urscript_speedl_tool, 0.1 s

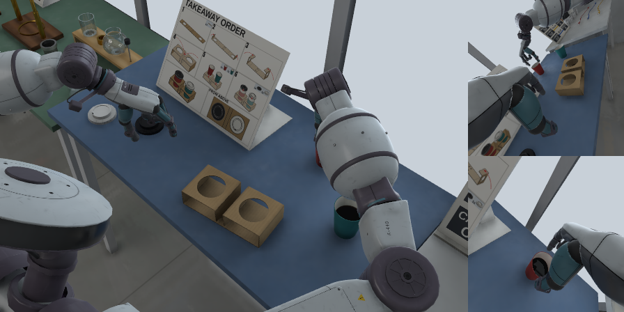R 243 942 971, 0 100 -1, 52 1 85, 53, tips 21 8 153, 22 109 154, 9 54 93. L -211 918 937, 18 98 0, -98 18 2, 53, tips 21 -8 153, 22 -108 155, 8 -54 93. Base. Camera 1067, 0 73 68, 100 0 0

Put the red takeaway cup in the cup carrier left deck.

speedl(in_tool([0.004, 0.006, 0.001, 0.00, 0.00, 0.00]), a=5) # right
rq_move(141) # right
set_thumb([0.000, 0.000, 0.000]) # right
set_index([0.000, 0.000, 0.000]) # right
set_middle([0.000, 0.000, 0.000]) # right
speedl(in_tool([0.000, 0.000, 0.000, 0.00, 0.00, 0.00]), a=5) # left
rq_move(141) # left
set_thumb([0.000, 0.000, 0.000]) # left
set_index([0.000, 0.000, 0.000]) # left
set_middle([0.000, 0.000, 0.000]) # left
set_base([0.000, 0.000, 0.00])
